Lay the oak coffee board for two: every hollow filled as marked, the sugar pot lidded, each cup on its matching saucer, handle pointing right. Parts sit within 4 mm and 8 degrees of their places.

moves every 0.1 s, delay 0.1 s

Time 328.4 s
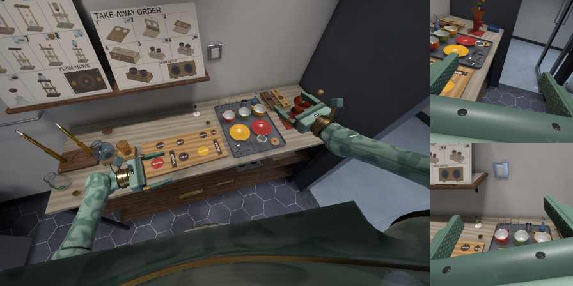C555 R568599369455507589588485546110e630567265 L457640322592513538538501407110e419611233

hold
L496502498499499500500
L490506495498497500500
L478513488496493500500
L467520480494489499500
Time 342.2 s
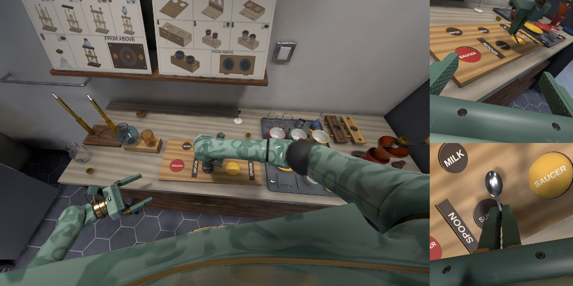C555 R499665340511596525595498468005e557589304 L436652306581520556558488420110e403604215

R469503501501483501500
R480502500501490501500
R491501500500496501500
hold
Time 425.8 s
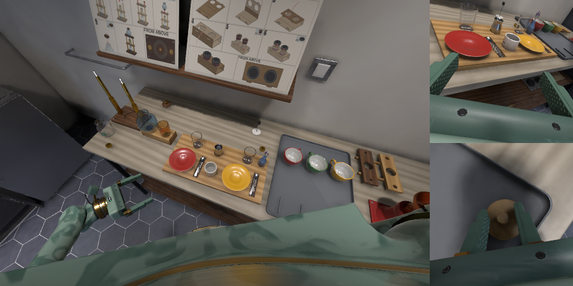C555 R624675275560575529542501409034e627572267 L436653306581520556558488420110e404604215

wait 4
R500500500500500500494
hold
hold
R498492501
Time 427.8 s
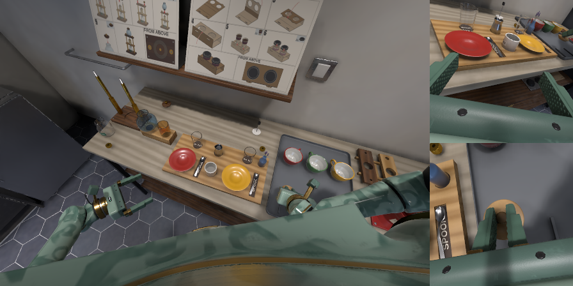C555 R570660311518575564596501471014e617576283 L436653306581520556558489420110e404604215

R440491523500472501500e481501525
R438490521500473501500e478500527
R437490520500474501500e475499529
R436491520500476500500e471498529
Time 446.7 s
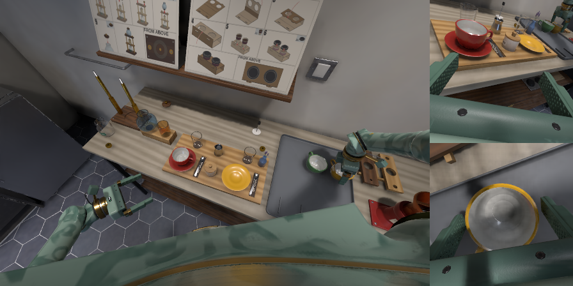C555 R646671329525596488452501412102e619564290 L436653306581520556558488420110e404604215

hold
R500499500500500500473
hold
hold
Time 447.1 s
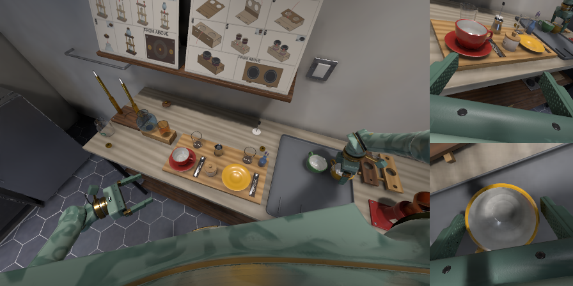C555 R646671329525596488452501412083e619564290 L436653306581520556558488420110e404604215

R500500500
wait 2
R500492500
R500482502500498500500
R500469507500492500500
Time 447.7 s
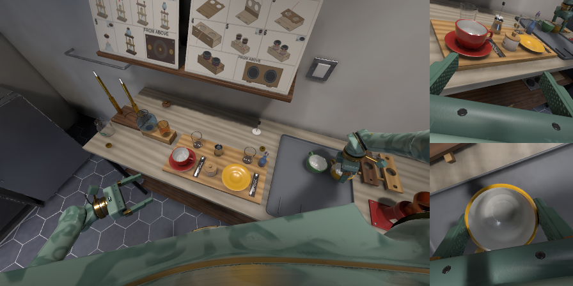C555 R646670329525596488452501412083e619563290 L436653306581520556558488420110e404604215

R497461511500484501500
R492461515500477501500
R486467517500473500500
R479476517500470500500
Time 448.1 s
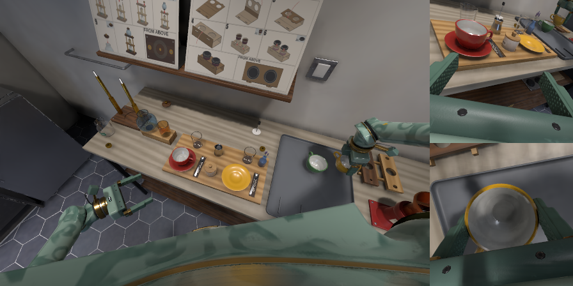C555 R645656334527596493471501404083e626553286 L436653306581520556558488420110e404604215

R474484516500470500500e503488499
R470489514500470500500
R469492513500470500500
R469495511500469500500
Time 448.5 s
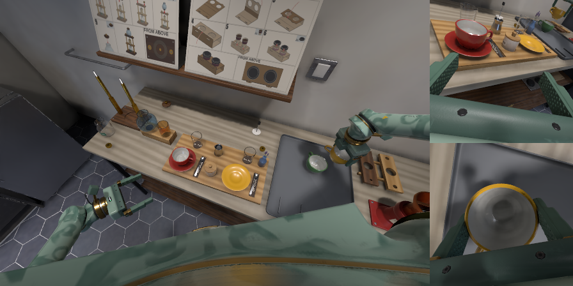C555 R634649341528596505514501401083e628548285 L436653306581520556558488420110e404604215

R469496511500469500500
R469497508500470501500
R469497506500470501500
R469496503500470500500
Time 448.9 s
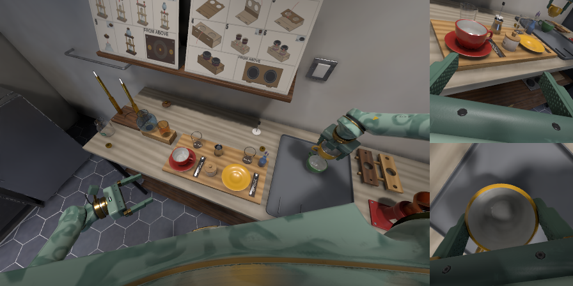C555 R620647345522596518560501420083e628547285 L436653306581520556558488420110e404604215

R469496501501470500500
R469496498501470500500
R470496495500470501500
R470496492499470501500e502495498
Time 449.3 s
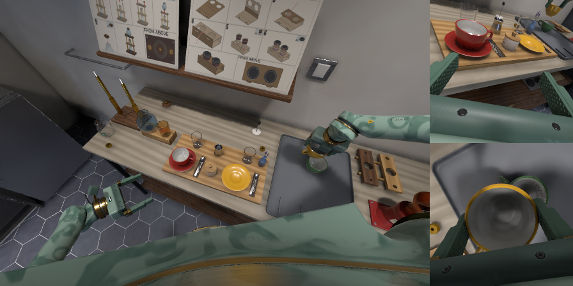C555 R607645346513596526589501454083e628546284 L436653306581520556558488420110e404604215

R471495490500470500500e502494498
R472495488500470500500
R472495486500470500500
R472495484500470500500
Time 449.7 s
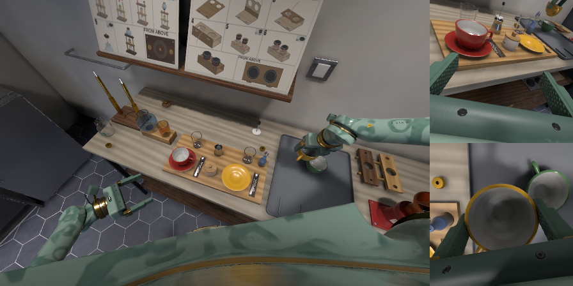C555 R595644341501596528600501496083e629544283 L436653306581520556558488420110e404604215

R473495483500470500500
R473495482500470501500
R473495481500470501500
R472495480500469500500
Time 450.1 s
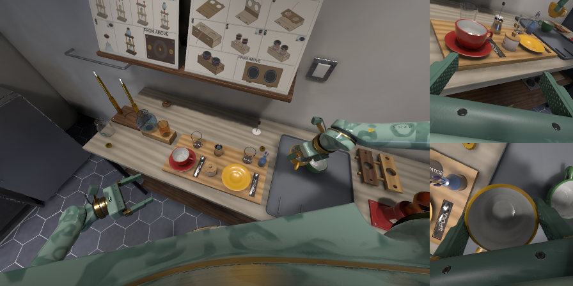C555 R585642335490596527594500534083e630544282 L436653306581520556558488420110e404604215

R472496480500469500500
R470498481499470500500
R468500483499470500500
R467501485500470500500
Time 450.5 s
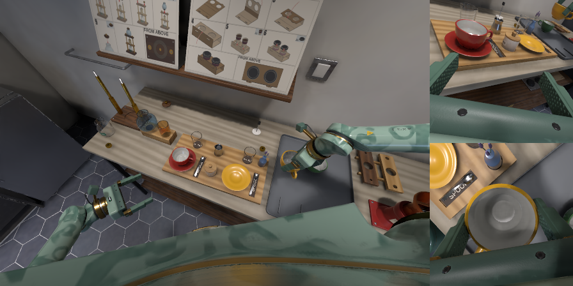C555 R573641327480596520570500571083e629544283 L436653306581520556558489420110e404604215

R465503487500470500500e488509518
R463505490500470501500e483510523
R461508492500470501500
R460510496500470500500
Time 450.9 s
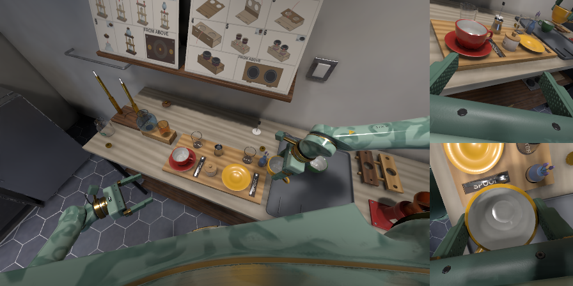C555 R558642322474596510534500594083e624547291 L436652306581520556558488420110e403604215

R458512499500470500500
R457514503500471500500
R456516505500472500500
R459516507501475500500e453510530
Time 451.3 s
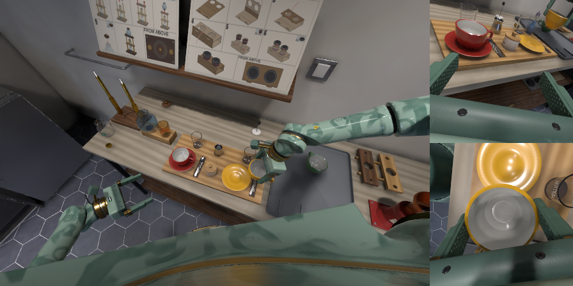C555 R541648322472596497491500600083e610551306 L436653306581520556558488420110e404604215

R464515509501479501500e456509524
R474511508501485500500e468507515
R484507505500491500500e480506508
R493503502
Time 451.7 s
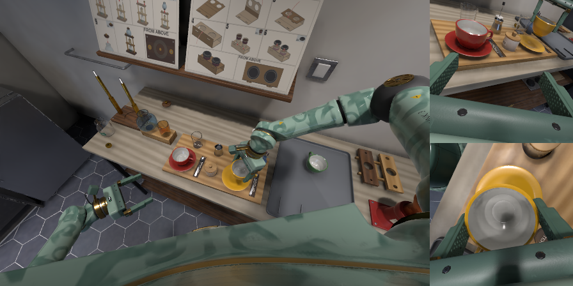C555 R526655325474596489462500592083e592554316 L436653306581520556558488420110e404604215

hold
hold
hold
hold
R500504500
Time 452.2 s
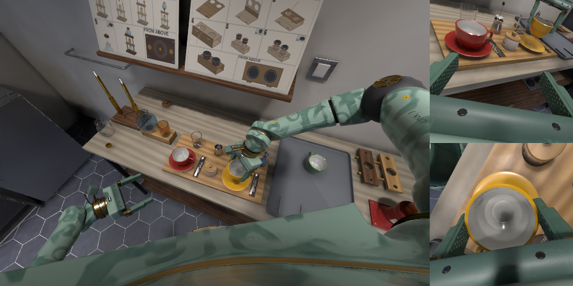C555 R524656325474596489459500591083e590555317 L436652306581520556558488420110e404604215

R501510500
R501516500
R500519500501500500500
R500518500
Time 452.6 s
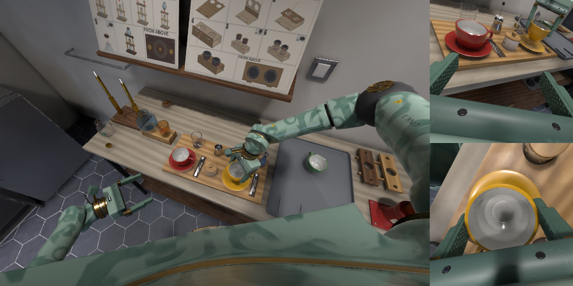C555 R524661325474596488459500591083e589558316 L436652306581520556558488420110e403604215

R500514500
R500509500
R500505499
R500502500
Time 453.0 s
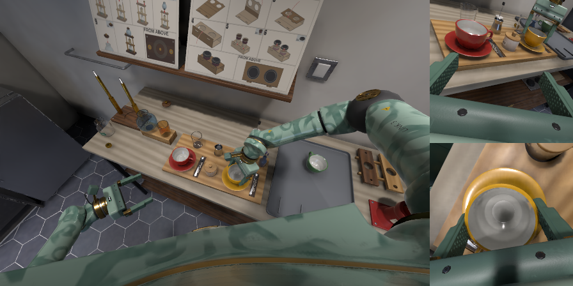C555 R524666325475596489459499591083e586563316 L436652306581520556558488420110e404604215

hold
hold
R500499500500500500515
hold
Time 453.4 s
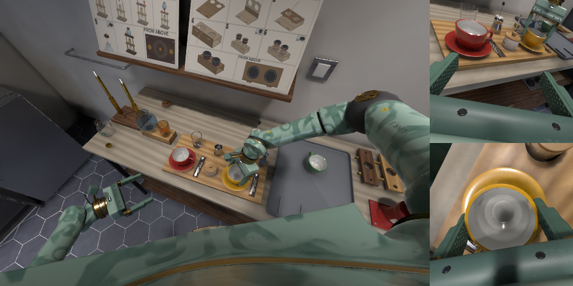C555 R524667325475596489459499591083e586563316 L436652306581520556558488420110e404604215

hold
hold
R501499500
R502492501
R504481501
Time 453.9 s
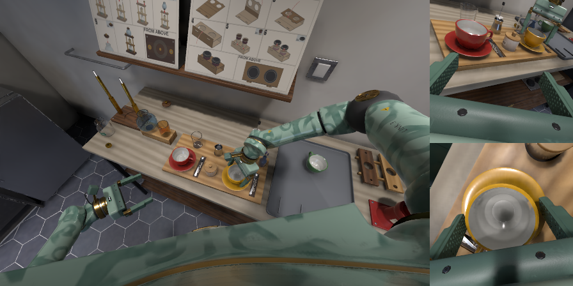C555 R524666326475596489459499591098e587562316 L436652306581520556558488420110e404604215

R507465500
R511453496
R515448484
R518452471
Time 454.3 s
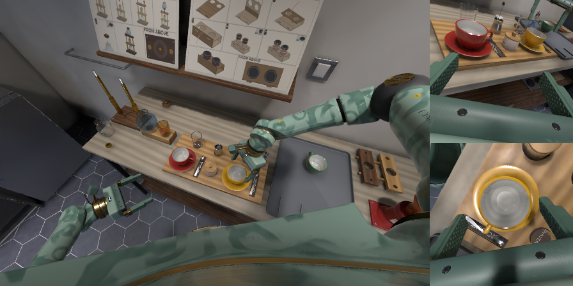C555 R528651325474596490459499591098e593554316 L436652306581520556558488420110e404604215

R518458465e535478482
R516466466e531488480
R511477475e521493485
R507486484e512494491
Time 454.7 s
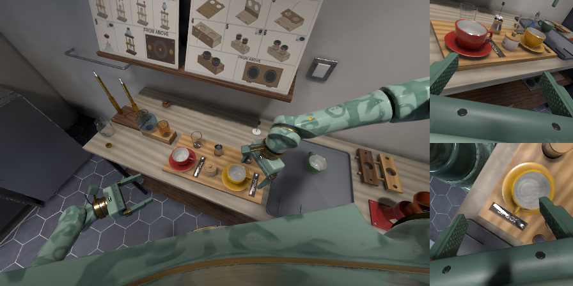C555 R534634311474596490459498591098e609543308 L436652306581520556558489420110e403604216

R503493492
hold
hold
hold
R503505501501497499460
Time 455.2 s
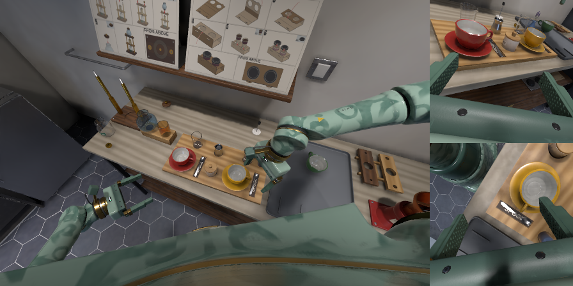C555 R535632309474596489459499591098e611542307 L436653306581520556558488420110e404604215

R507510502502492498460
R511517504503486496460e497508502
R514523505505481494460e493512504
R513527504506478493460e490516505
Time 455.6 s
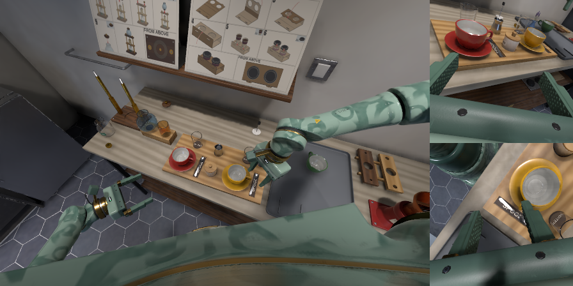C555 R539638310480597489446498584040e609545308 L436653306581520556558488420110e404604215

R510529503507477493488e487516507
R505532502507476493500
R502535502507477493500
R499536501506480495500
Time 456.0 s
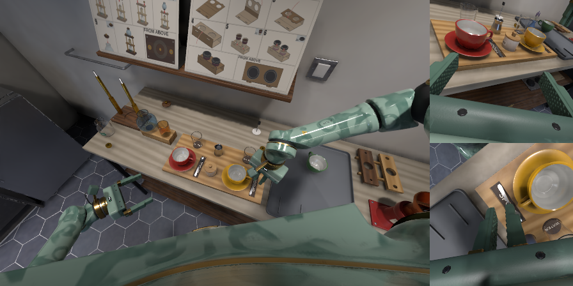C555 R542649311491599493424498565013e604550310 L436652306581520556558489420110e403604215

R499535500505484496500
R499526499504489497500
R499517499503494498500
R499508500
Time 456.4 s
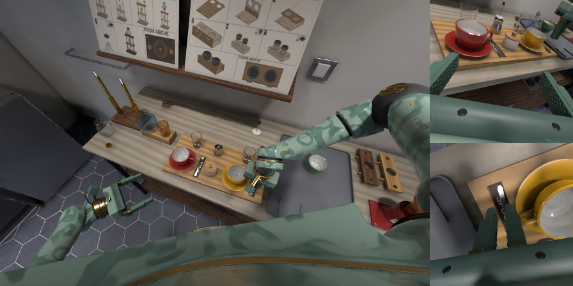C555 R542663311499600500410499543013e593559314 L436652306581520556558488420110e404604215

hold
hold
hold
R501504500
R501509500
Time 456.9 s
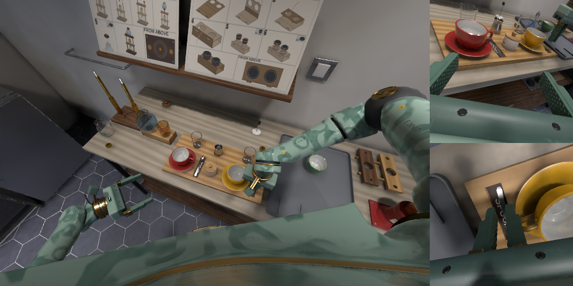C555 R541665312500600501410499543013e593559314 L436652306581520556558488420110e404604215

R500515500
R500519500
R500519500
R500515500
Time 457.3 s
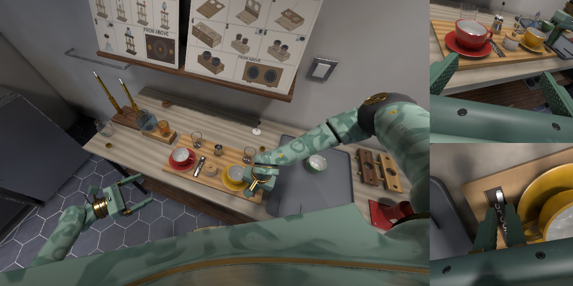C555 R542671312500600500410500543013e591563313 L436652306581520556558488420110e404604215

R500510500
R500506499
hold
R500500500
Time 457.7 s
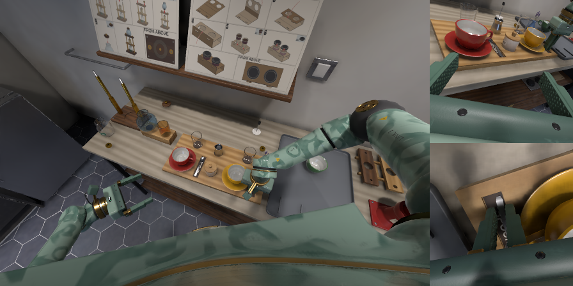C555 R542676312500600500410500543013e589567313 L436652306581520556558488420110e404604215

R500500500500500500487
hold
hold
hold
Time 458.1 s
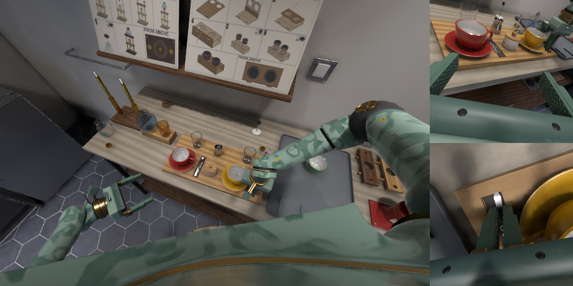C555 R542676312500600500410500543008e589567313 L436652306581520556558488420110e404604215

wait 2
R501499500500498501500
R503499501500496501500
R504500501500495500500e505501497
R504500501500495500500e506502496
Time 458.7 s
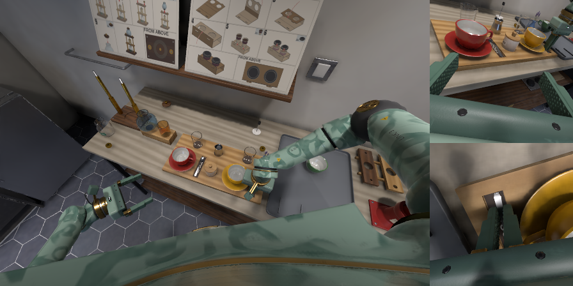C555 R543676312499600501408499539008e590567313 L436652306581520556558488420110e404604215

Re503502498
R501500500500499500500
hold
hold
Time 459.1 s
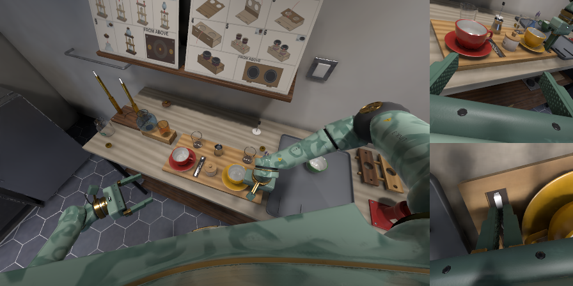C555 R543676312499600500407499536008e591567312 L436652306581520556558488420110e404604215

R500499500500500500510
R500499500500500500507
hold
hold
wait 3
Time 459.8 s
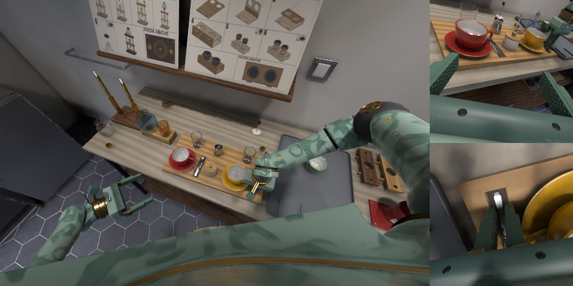C555 R543676312499600500407499536015e591567312 L436652306581520556558488420110e404604215

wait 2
R500497499
R500491499
R500483500
R500473501
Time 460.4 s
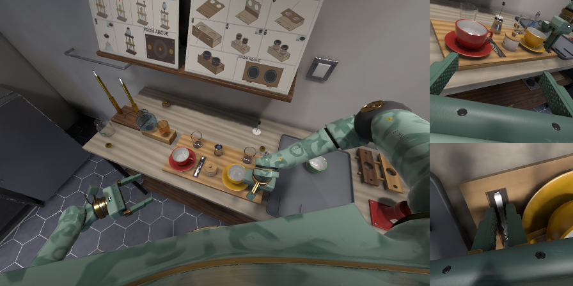C555 R543673312499600500407499536015e593564312 L436652306581520556558488420110e404604215

R500465500
R501459500500500500540
R502458500499500500540
R503460501499500500540
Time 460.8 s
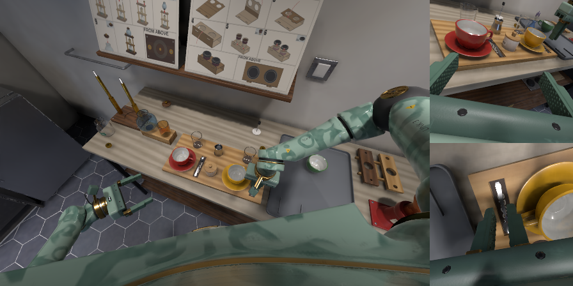C555 R543661312499600501407499536031e597557313 L436652306581520556558488420110e404604215

R504466502500500499525
R503476502
R502488501
hold
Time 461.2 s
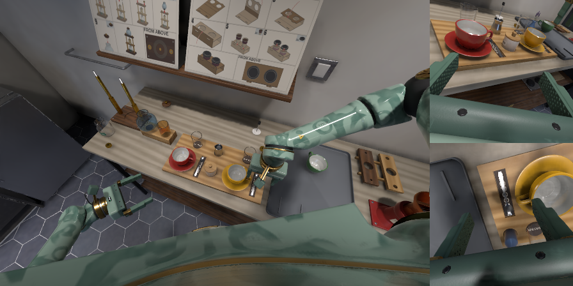C555 R544646313499600501407499536080e602547313 L436652306581520556558488420110e403604215

hold
hold
hold
hold
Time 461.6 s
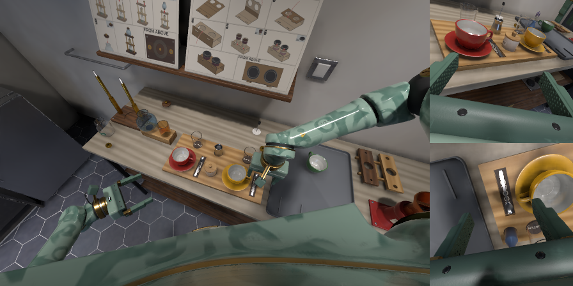C555 R545646313500600501407499536080e602547312 L436652306581520556558488420110e403604215

hold
hold
hold
hold
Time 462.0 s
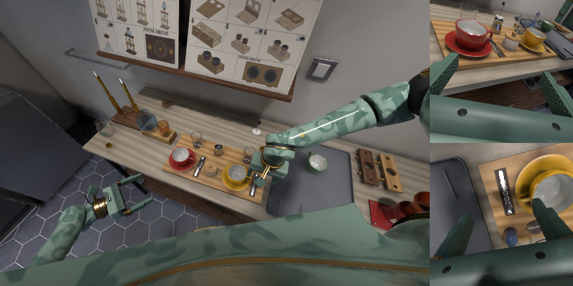C555 R545646313500600501407499536080e602547312 L436652306581520556558488420110e404604215

done
